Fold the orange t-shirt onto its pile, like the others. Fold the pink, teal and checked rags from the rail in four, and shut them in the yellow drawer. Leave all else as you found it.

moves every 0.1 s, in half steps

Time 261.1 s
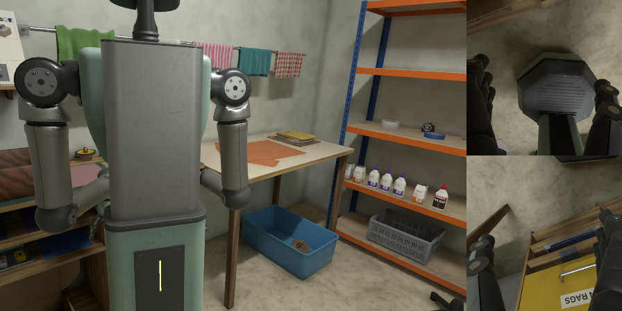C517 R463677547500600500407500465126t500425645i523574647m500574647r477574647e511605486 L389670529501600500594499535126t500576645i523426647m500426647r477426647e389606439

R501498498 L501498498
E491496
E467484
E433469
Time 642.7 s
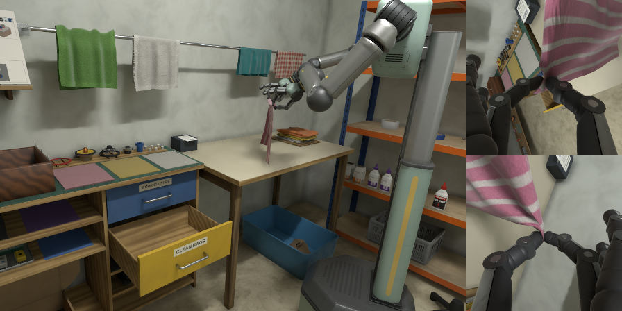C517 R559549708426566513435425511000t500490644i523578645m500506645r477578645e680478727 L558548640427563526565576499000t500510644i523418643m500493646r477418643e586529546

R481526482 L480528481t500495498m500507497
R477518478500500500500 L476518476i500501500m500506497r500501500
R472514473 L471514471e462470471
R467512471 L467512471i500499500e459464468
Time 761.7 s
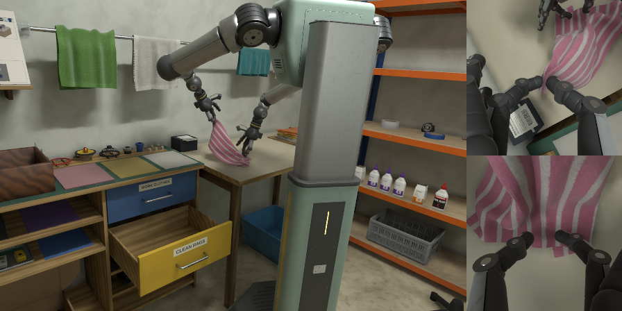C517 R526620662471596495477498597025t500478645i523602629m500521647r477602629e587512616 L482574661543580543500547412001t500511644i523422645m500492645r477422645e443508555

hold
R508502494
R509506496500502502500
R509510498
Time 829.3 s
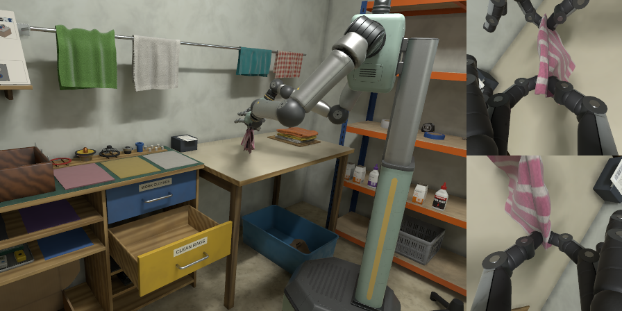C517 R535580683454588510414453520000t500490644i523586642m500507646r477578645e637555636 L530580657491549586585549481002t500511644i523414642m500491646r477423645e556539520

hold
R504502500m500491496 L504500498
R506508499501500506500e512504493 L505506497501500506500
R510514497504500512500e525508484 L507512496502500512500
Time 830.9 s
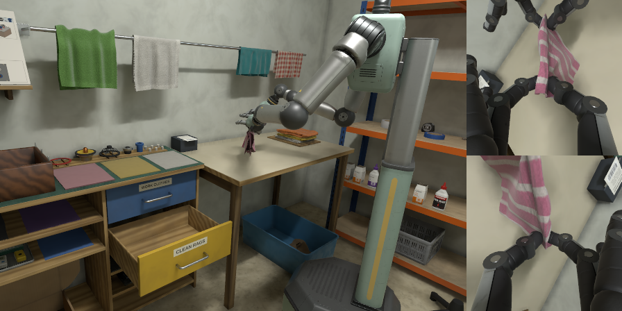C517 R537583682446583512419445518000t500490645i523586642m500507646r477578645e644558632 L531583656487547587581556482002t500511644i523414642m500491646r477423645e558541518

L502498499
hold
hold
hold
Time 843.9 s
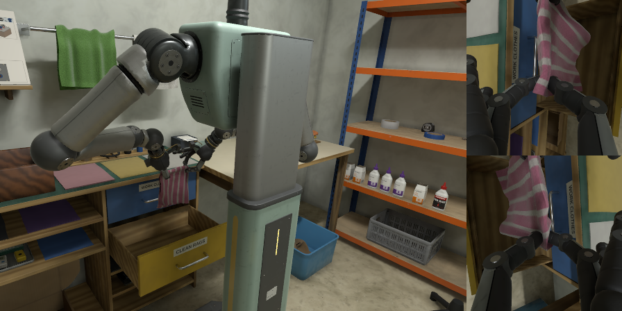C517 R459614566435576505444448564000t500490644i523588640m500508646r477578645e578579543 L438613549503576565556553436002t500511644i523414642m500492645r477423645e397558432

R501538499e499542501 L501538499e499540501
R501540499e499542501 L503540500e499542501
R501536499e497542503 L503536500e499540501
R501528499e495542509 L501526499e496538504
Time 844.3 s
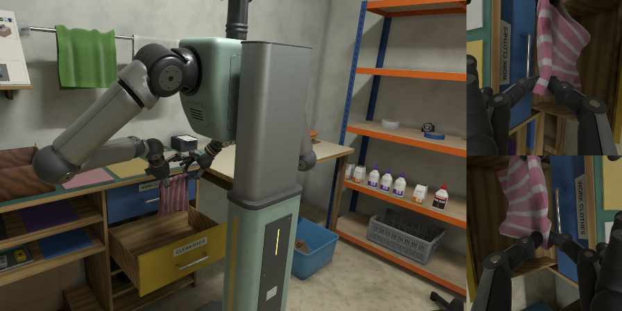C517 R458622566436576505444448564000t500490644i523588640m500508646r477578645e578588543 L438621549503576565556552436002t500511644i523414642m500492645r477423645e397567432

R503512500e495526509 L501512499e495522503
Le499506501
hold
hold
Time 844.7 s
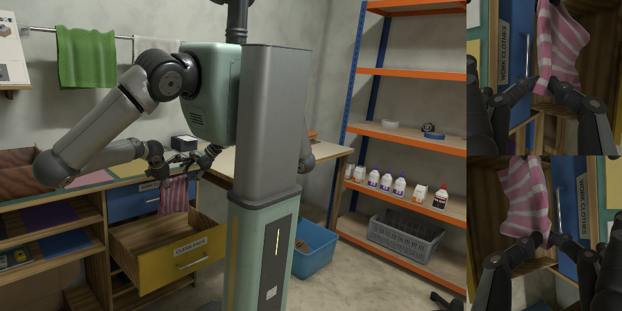C517 R459623566435576505444448564000t500490644i523588640m500508646r477578645e577591544 L438622549503576565556553436002t500511644i523414642m500492645r477423645e396569432

hold
R500500500
hold
hold
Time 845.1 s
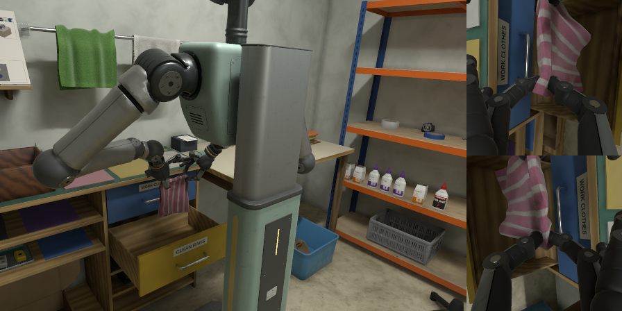C517 R458623566435576505444448564000t500490644i523588640m500508646r477578645e577591544 L438622549503576565556553436002t500511644i523414642m500492645r477423645e396569432

hold
hold
hold
hold
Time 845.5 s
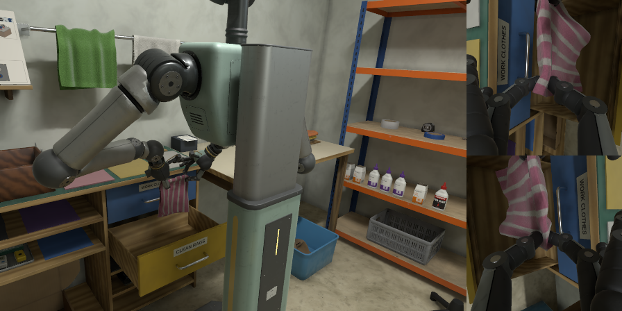C517 R458623566435576505444448564000t500490644i523588640m500508646r477578645e577591544 L438622549503576565556553436002t500511644i523414642m500492645r477423645e396569432

hold
hold
hold
hold
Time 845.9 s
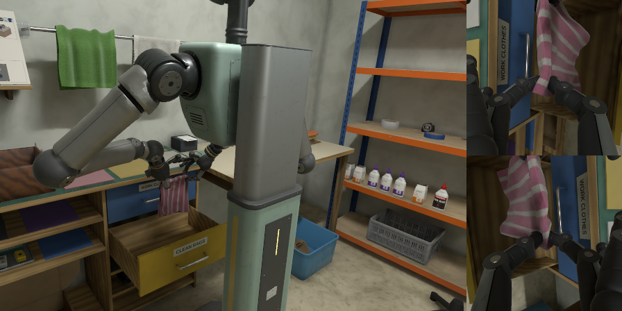C517 R458623566435576505444448564000t500490644i523588640m500508646r477578645e577591544 L438622549503576565556553436002t500511644i523414642m500492645r477423645e396569432

R501500499
R501508499e499510501 L500508500e500510500
R501524499e499526501 L500524500e500526500
R501538499e500538500 L501540499e500538500
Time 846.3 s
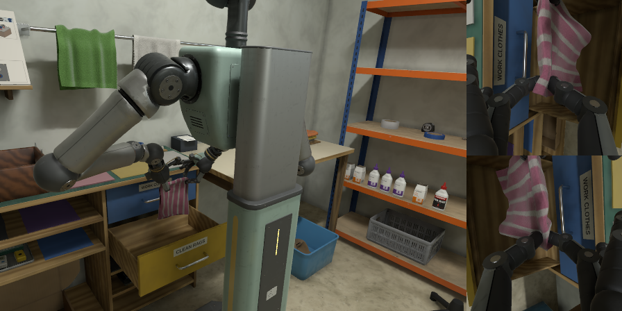C517 R458626566436576505444448564000t500490644i523588640m500508646r477578645e577593544 L438625549503576565556553436002t500511644i523414642m500492645r477423645e397572432

R501544499e501542499 L501544499e501542499
R501542499e501542499 L501542499e501542499
R501534499e497542503 L501534499e497540503
R501518499e496528504 L501518499e497526503
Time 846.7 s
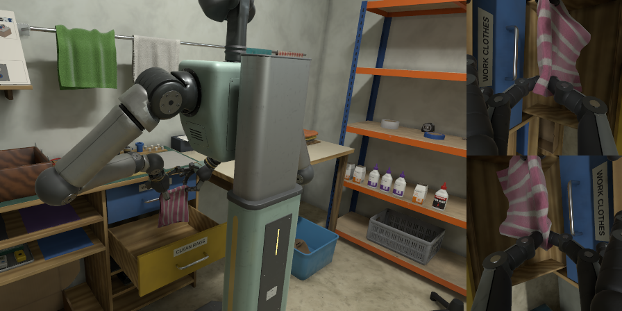C517 R459635566436576505444448564000t500490644i523588640m500508646r477578645e577602543 L438634549503576565556552436002t500511644i523414642m500492645r477423645e397581432

Le499508501
hold
R503500500
hold
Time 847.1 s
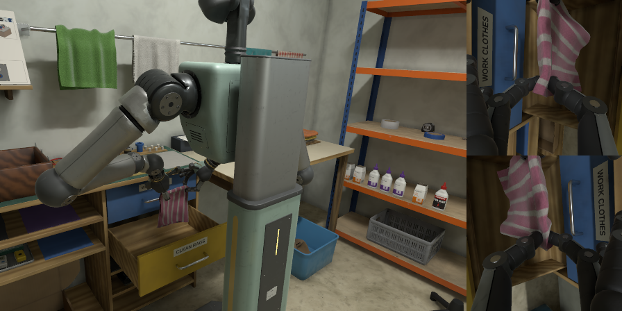C517 R459636566435576505444448564000t500490644i523588640m500508646r477578645e577604544 L438635549503576565556553436002t500511644i523414642m500492645r477423645e396582432

hold
R505508494497500497500 L507508495496500496500
R511520488493500493500 L512520489493500493500
R516528485488500489500 L516528485488500489500
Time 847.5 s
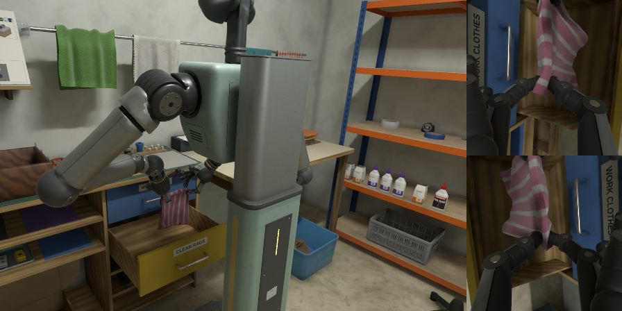C517 R460639565438578502442452566000t500490644i523588640m500507646r477578645e577604544 L440638547506579562557548434002t500511644i523414642m500492645r477423645e397582433

R517534483487500488500 L520536480485500487500
R517538483485500487500 L517538481485498487500
R516540482485498487500 L519538482485498487500
R515540484485498487500 L515540484485500487500
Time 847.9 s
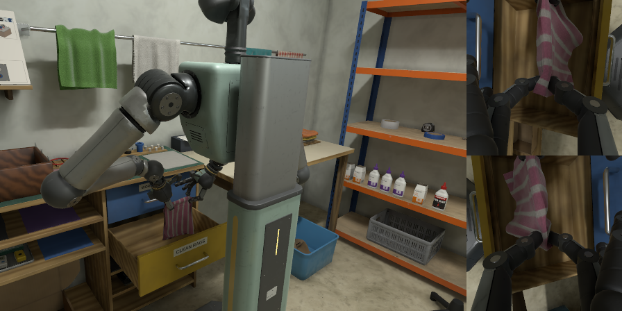C517 R464648561446584493437466570000t500490644i523588640m500507646r477578645e574604547 L444646543513584553562534430002t500511644i523414642m500492645r477423645e398584435

R515540486485500487500 L513540485486500485500
R512540489487500488500 L513540488487500488500
R511542488487500488500 L512542487488500489500
R511544488487500491500 L511544488488500489500
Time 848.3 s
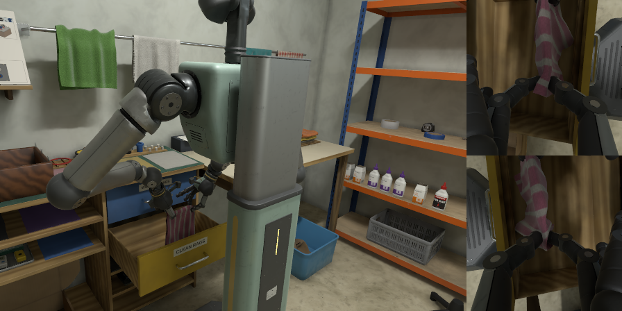C517 R466657558454587484435479573000t500490644i523588640m500507646r477578645e571605549 L446656540521587544565521427002t500511644i523414642m500492645r477423645e399587438

R508544488488500492500 L509544490490500491500
R509544490491500492500 L508544491490500491500e505508515
R508544491491500492500 L508544491490500491500e505508515
R507542493491500492500 L507542493491500492500e508510515
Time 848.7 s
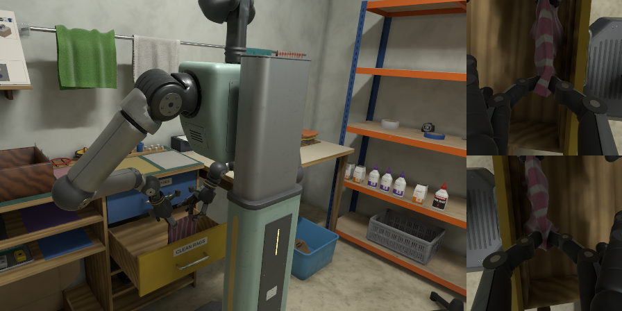C517 R468667556459588477434489574000t500490644i523588640m500507646r477578645e569606549 L448666539528588538566511426002t500511644i523414642m500492645r477423645e401589441

R504538496491500492500 L505538494493500493500e508510512
R504532496493500493500 L504532496494500495500
R503522497496500496500 L503522497496500496500
R501510499 L501510496
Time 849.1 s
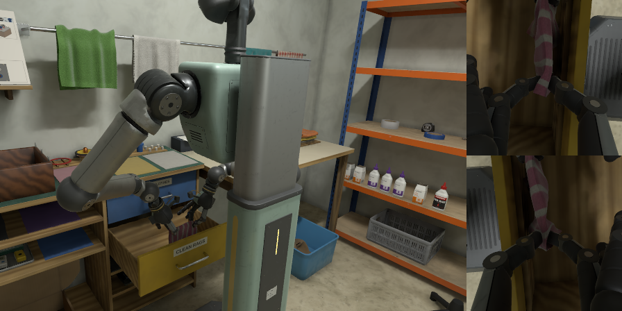C517 R469673556463589473434495575000t500490644i523588640m500507646r477578645e566606550 L449672538531589534566506425002t500511644i523414642m500492645r477423645e402591443

L501502499
hold
hold
hold
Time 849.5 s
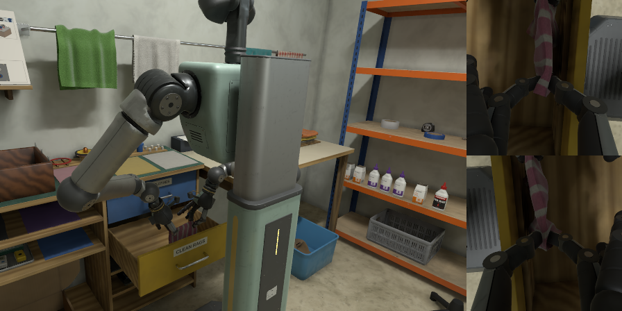C517 R469673556463589473434495575000t500490644i523588640m500507646r477578645e565606550 L449672538531589534566505425002t500511644i523414642m500492645r477423645e403591443

hold
hold
R499498499 L499500499
hold
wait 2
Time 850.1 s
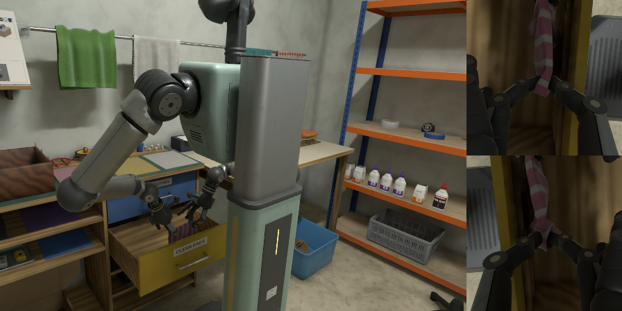C517 R468673555463589473434495575000t500490644i523588640m500507646r477578645e565606550 L449672538531589534566505425002t500511644i523414642m500492645r477423645e402591443

hold
hold
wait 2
R499504504 L497504503
R496510507 L493508507
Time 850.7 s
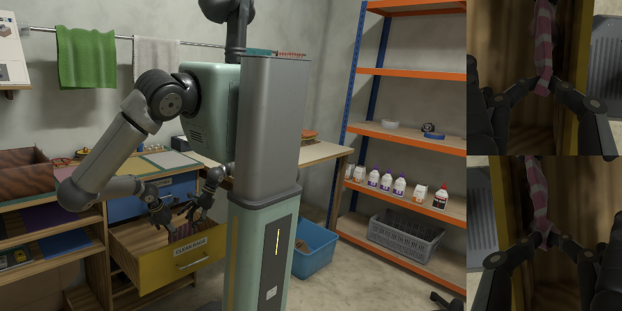C517 R468674556463589473434495575000t500490644i523588640m500507646r477578645e565606550 L448673538531589534566505425002t500511644i523414642m500492645r477423645e403591443

R492516509 L492514512499500499500
R489518512 L489518512
R488518513 L488518513
R488518513 L489518512
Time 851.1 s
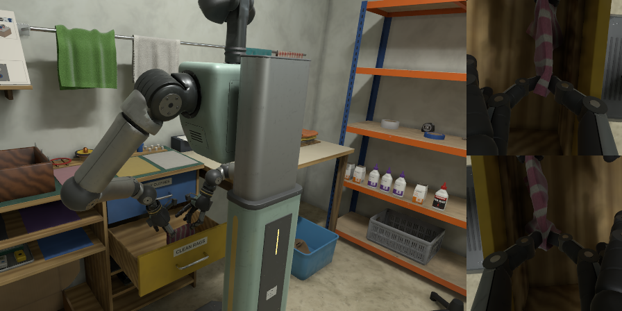C517 R466678559463589473434495575000t500490644i523588640m500507646r477578645e562607552 L446676541531589533566504425002t500511644i523414642m500492645r477423645e403592446

R489518512 L489518512500500503500
R489518512 L488518511
R488518513501500501500 L487518512501500501500
R488518513503500503500 L488520513503500503500
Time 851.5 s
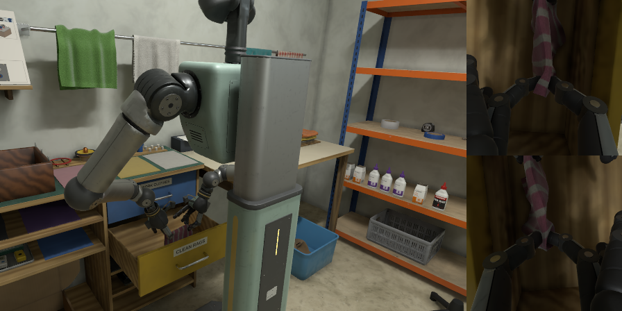C517 R462682562462589475434493575000t500490644i523588640m500507646r477578645e559607553 L443681544530589534566506425002t500511644i523414642m500492645r477423645e404593449

R492524512 L488520516
R495532509500500500500 L487520518501500501500
R500502503 L504498501500500500500
R502502504500500500500
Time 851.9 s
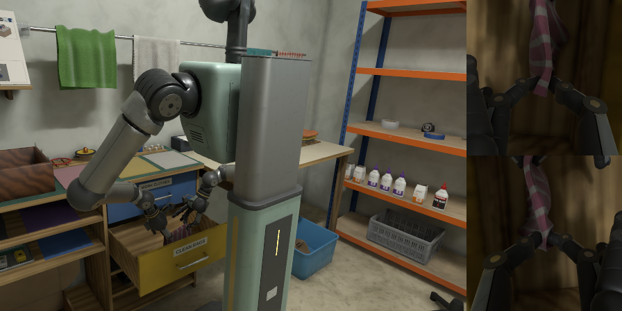C517 R461682563461589476434491574000t500490644i523588640m500507646r477578645e558607554 L442683545530589535566507425002t500511644i523414642m500492645r477423645e405593451

hold
hold
hold
R500496500500500500500
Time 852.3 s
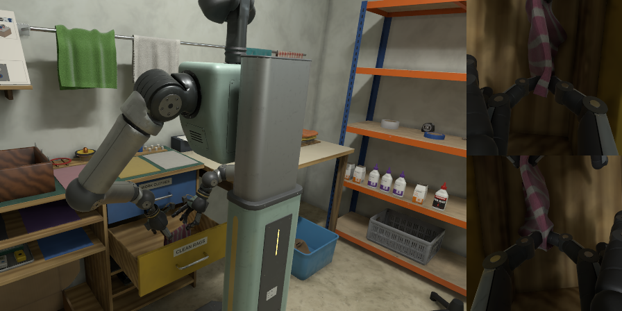C517 R461682564461589476434491574000t500490644i523588640m500507646r477578645e558607554 L443682545530589535566507425002t500511644i523414642m500492645r477423645e405593450

R497490500
R496484499
R498482496
hold
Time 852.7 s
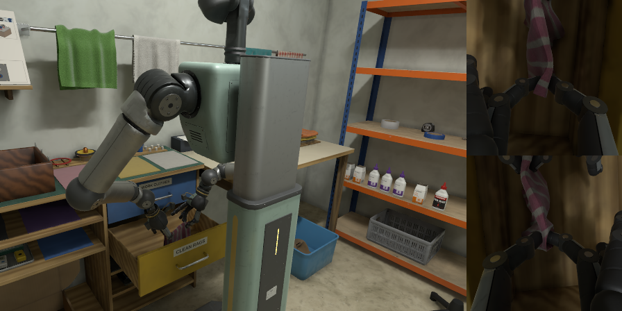C517 R460679564461589476434491574000t500490644i523588640m500507646r477578645e558607554 L442682545530589535566507425002t500511644i523414642m500492645r477423645e405593450

hold
hold
hold
hold
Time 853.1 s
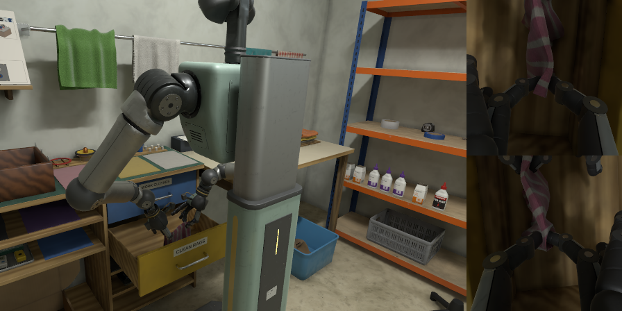C517 R460679563461589476434491574000t500490644i523588640m500507646r477578645e558607554 L443682545530589535566507425002t500511644i523414642m500492645r477423645e405593450

hold
hold
hold
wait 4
R501498499 L500498497
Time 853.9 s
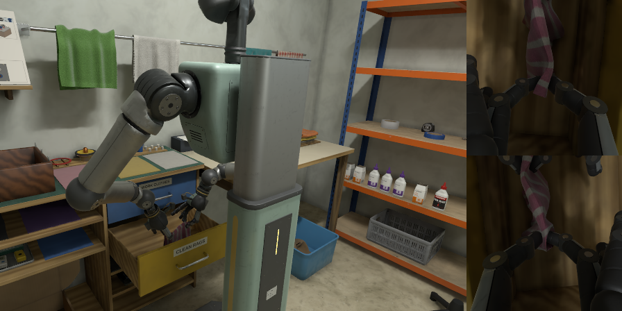C517 R460679563461589476434491574000t500490644i523588640m500507646r477578645e558607554 L443682545530589535566507425002t500511644i523414642m500492645r477423645e405593450

R502496494501500499500 L500492494500500497500
R505492488502500494500 L501486490501500496500
R505488483504500493500 L500482484504500496500
R503486481505500491500 L500478482505500494500
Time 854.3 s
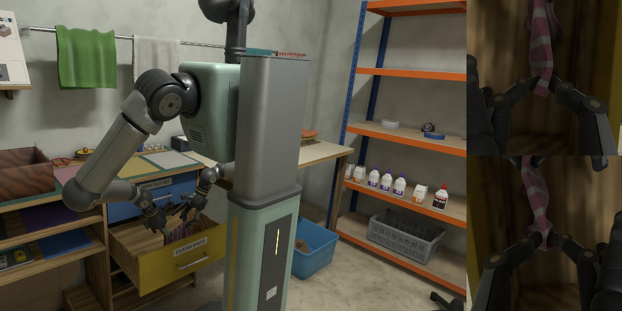C517 R461677561464591478433492574000t500490644i523588640m500507646r477578645e558607553 L442680542533587536566506425002t500511644i523414642m500492645r477423645e404592447

R504488477505502491500 L499476480505500491500
R504486480505502491500 L499476483505502491500
R506488481504500490500 L500478484505502494500
R503488484504500493500 L500480484504500496500
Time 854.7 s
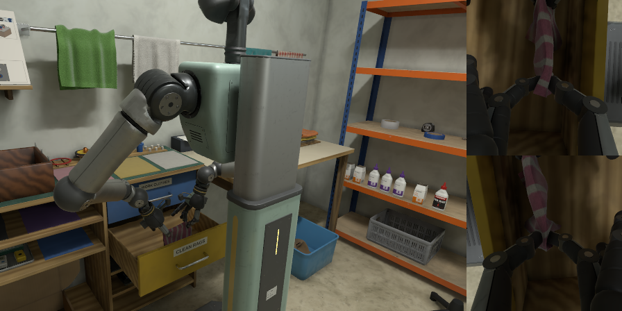C517 R462675557471594481434494575000t500490644i523588640m500507646r477578645e556608551 L442675539537584539566505425002t500511644i523414642m500492645r477423645e402590441

R502490486502500494500 L501484487502500494500
R504494490502500494500 L501488490
R501496496 L501492496501500499500
L501496499
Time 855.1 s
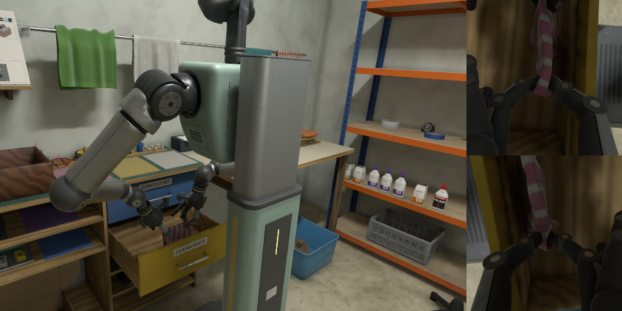C517 R462674555473595483433495574000t500490644i523588640m500507646r477578645e554608550 L442673537539583540566505425002t500511644i523414642m500492645r477423645e401588438

hold
hold
hold
hold
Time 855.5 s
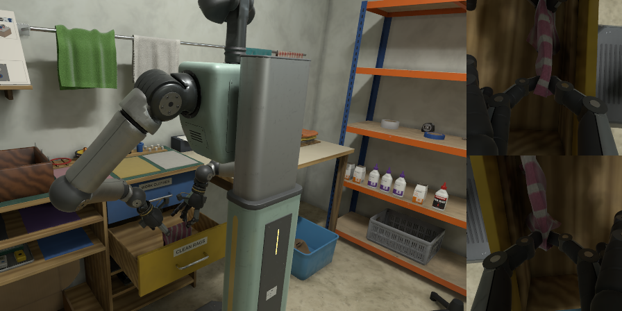C517 R462674555474595483433495574000t500490644i523588640m500507646r477578645e554608550 L442673537539583540566505425002t500511644i523414642m500492645r477423645e401588438

R503500500 L503500500
R506500502 L506500502 B500502500
R510500506 L510498506 B500505500
R512498508 L512498511 B500508500
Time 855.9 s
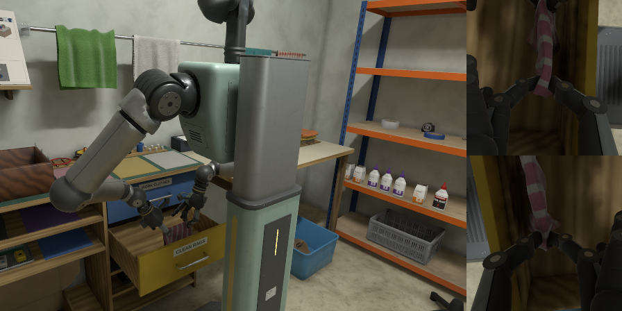C517 R462674555473595482433495575000t500490644i523588640m500507646r477578645e554608550 L443673538539583540566505425002t500511644i523414642m500492645r477423645e401589438

R515498510 L513498512 B500510500
R518498513 L516500512 B500511500
R521500516 L519500514 B500512500
R521500519 L522498517 B500514500
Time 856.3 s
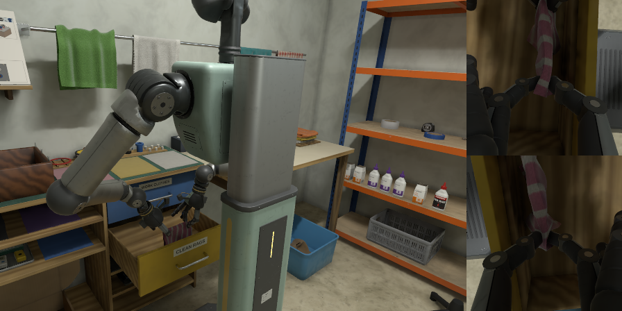C517 R462674555473595483433495575000t500490644i523588640m500507646r477578645e554607548 L443673538539583540566505425002t500511644i523414642m500492645r477423645e399591438

R522498520 L522498520 B500515500
R524498518 L522498520 B500515500
R525500520 L522498520 B500515500
R524500518 L524500518 B500515500
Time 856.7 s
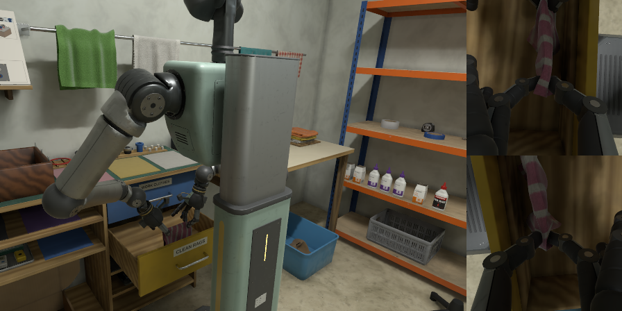C517 R462674555473595482433495574000t500490644i523588640m500507646r477578645e552606546 L442673538539583540566505425002t500511644i523414642m500492645r477423645e396593437

R524498518 L524500518 B500515500
R522498517 L522498517 B500515500
R519500517 L521498516 B500514501
R516500515 L518500513 B500512501
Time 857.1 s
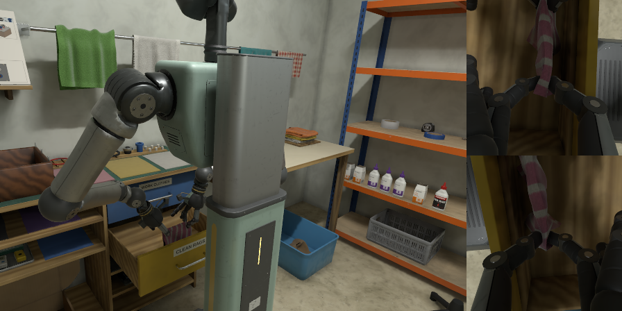C517 R462674555473595483433495574000t500490644i523588640m500507646r477578645e551605543 L442673537539583540566505425002t500511644i523414642m500492645r477423645e394595437

R516498512 L515498513 B500510500
R515498510 L512498511 B500508499
R512500508 L510500506 B500506500
R507500504 L507500504
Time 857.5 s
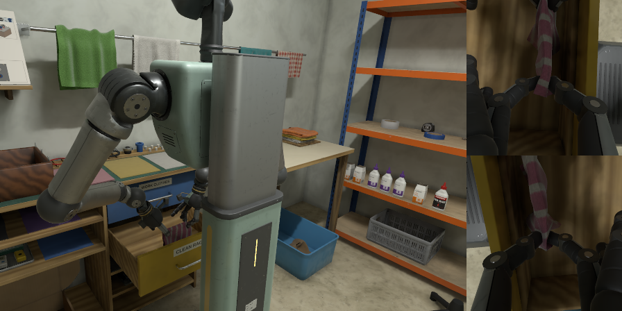C517 R462674555473595482433495574000t500490644i523588640m500507646r477578645e550604542 L442673537539583540566505425002t500511644i523414642m500492645r477423645e393596437

L504498501 B500501500
hold
hold
hold
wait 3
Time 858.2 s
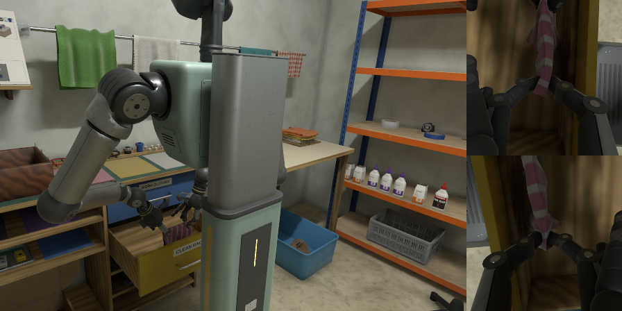C517 R462674555473595482433495574000t500490644i523588640m500507646r477578645e550604542 L442673537539583540566505425002t500511644i523414642m500492645r477423645e393597437

hold
hold
R501500499 L501500499
R501506499 L501506499
R500514500e505496510 L500514500
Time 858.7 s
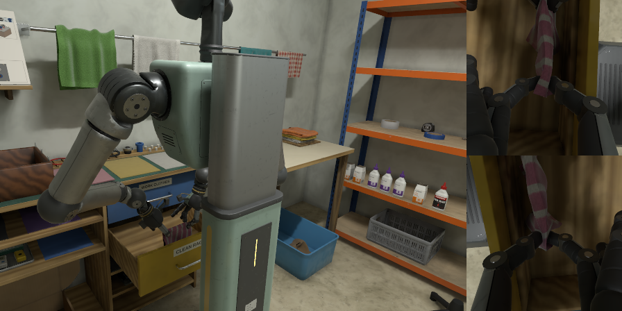C517 R462675555473595482433495574000t500490644i523588640m500507646r477578645e550604541 L442674537539583540566505425002t500511644i523414642m500492645r477423645e393597437

R500520500e505496510 L500520500
R500520503 L499524501503500500500
R496520507501500501500 L495520506
R488516513 L488516513501500501500
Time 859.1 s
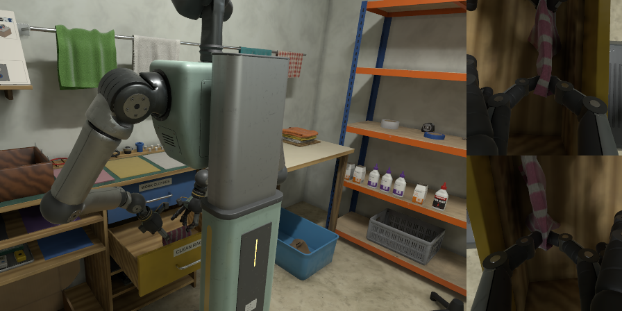C517 R461680556473595483433495574000t500490644i523588640m500507646r477578645e551604543 L441678539539582541566506425002t500511644i523414642m500492645r477423645e394598438

R483514517503500503500 L484514518
R481514518 L483514519501500501500
R484514518 L481514518503500503500
R484514518503502503500 L483516517503498503500
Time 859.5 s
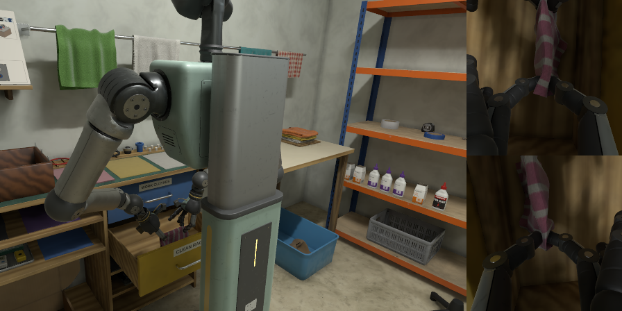C517 R458683560472595484433493574000t500490644i523588640m500507646r477578645e547604544 L438682542538582542566507425002t500511644i523414642m500492645r477423645e395598442

R484516515 L487516515503498503500
R485516514503500503500 L487516515503500503500
R487516515503500503500 L487516515503500503500
R487516515503500503500 L485518516503500503500
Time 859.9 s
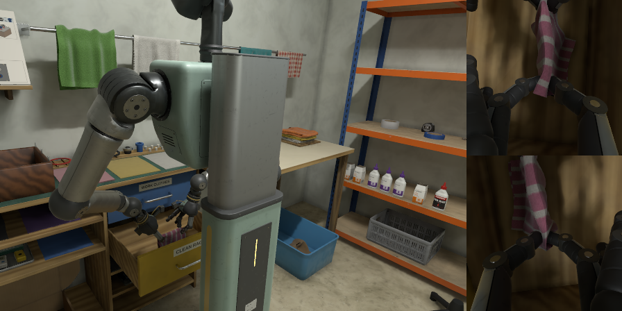C517 R454687564471595486434490574000t500490644i523588640m500507646r477578645e545604545 L434686547537582544566510426002t500511644i523414642m500492645r477423645e396598445

R485516516503500503500 L484518515503500503500
R485516514503500503500 L485516514503500503500
R485516514503500503500 L488516513503500503500
R487518515503500503500 L487518515503500503500
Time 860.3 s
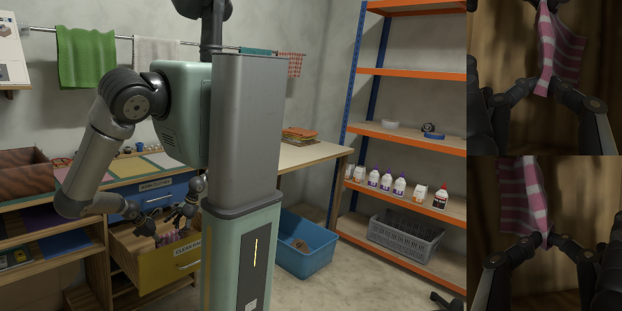C517 R451691567469594488434488574000t500490644i523588640m500507646r477578645e542605547 L432690550536582545566512426002t500511644i523414642m500492645r477423645e397599448

R487518515503500503500 L485518514
R485518514503500503500 L487518515503500503500
R485516514503500503500 L487516515
R488516513503500503500 L485518514503500503500
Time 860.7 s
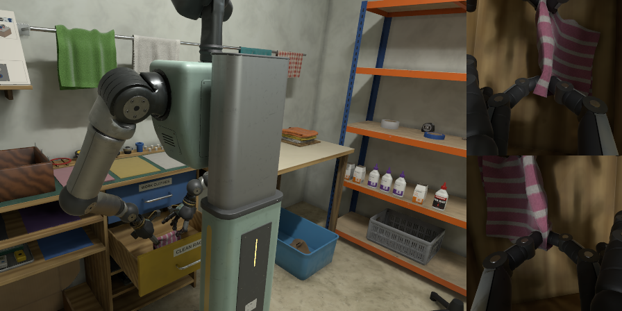C517 R448695571467594490434485574000t500490644i523588640m500507646r477578645e538605548 L428694554534582547566515426002t500511644i523414642m500492645r477423645e398599452

R488518513503500503500 L487518515503500503500
R487518515503500503500 L487518512503500503500
R485518514504500504500 L485518514503500503500
R487518512 L487518512502498504500
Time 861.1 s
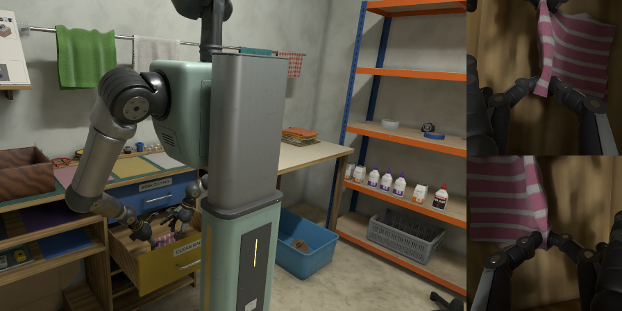C517 R445699574466593491434482573000t500490644i523588640m500507646r477578645e535604549 L425698556533581548565517426002t500511644i523414642m500492645r477423645e400599457

R488518513503500503500 L488518513504500504500
R488518513503500503500 L488518513504500504500
R488518511503500503500 L485518514
R485518514504502504500 L488518513503500503500
